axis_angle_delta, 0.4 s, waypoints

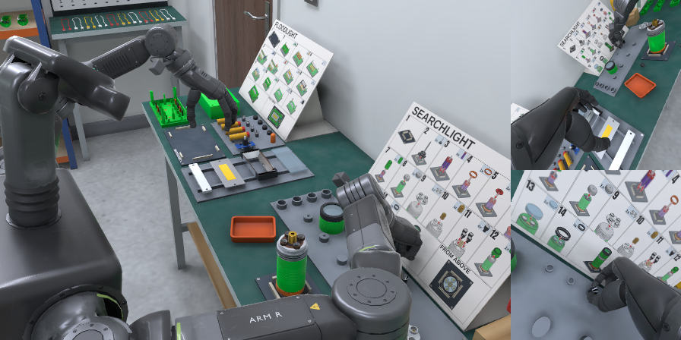R 673 -99 832, 0 0 -100, 98 -18 0, 4, tips 15 34 125, 16 60 125, 7 45 63, -10 43 56, -22 42 52. L 493 349 1006, 0 0 -100, -76 64 0, 68, tips 15 -5 125, 21 -89 126, 4 -88 125, -12 -89 122, -28 -91 109. Base. Camera 33 -611 1533, 44 72 -53, 85 -52 0

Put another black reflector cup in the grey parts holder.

right position: -0.1 0.0 -0.4; rotation: -0.93 0.32 0.19 0.3; gripper: 0.0; thumb: 0.1 0.9 -0.3; index: 0.1 -0.9 -0.3; middle: 0.0 0.0 0.0; ring: 0.0 0.0 0.1; little: 0.0 0.0 0.0
left position: 0.0 0.0 0.0; rotation: 0.32 0.33 -0.89 0.7; thumb: 0.0 0.0 0.0; index: 0.0 -0.1 0.0; middle: 0.0 0.0 0.0; ring: 0.0 0.0 0.0; little: 0.0 0.0 0.0
base: 0.0 0.0 0.0
